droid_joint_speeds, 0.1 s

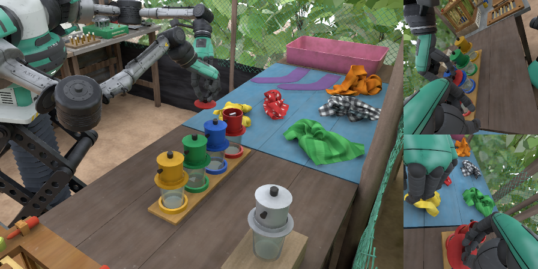R joints 68 17 -66 91 40 -77 43, 544 49 214, -1 0 -100, 93 37 -1, 7, tips 15 34 124, 24 56 125, 6 57 125, -10 43 56, -22 41 51. L joints 73 52 -67 85 109 -77 -63, 507 196 221, 0 0 -100, 0 100 0, 5, tips 15 -32 124, 15 -61 125, 6 -44 74, -10 -40 66, -21 -39 60. Torso joints 296. Base. Camera 610 -924 649, -7 86 -51, 100 7 -1

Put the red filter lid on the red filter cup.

[0.37, -0.29, 0.05, -1.04, 0.50, 0.41, -0.79, 1.00, 0.000, 0.000, 0.000, 0.000, 0.000, 0.000, 0.000, 0.000, 0.000, 0.000, 0.000, 0.000, 0.000, 0.000, 0.000, -0.01, -0.01, 0.00, -0.01, 0.00, 0.00, -0.01, 0.95, 0.000, 0.000, 0.000, 0.000, 0.000, 0.000, 0.000, 0.000, 0.000, 0.000, 0.000, 0.000, 0.000, 0.000, 0.000, 0.003, 0.000, 0.000, 0.00]
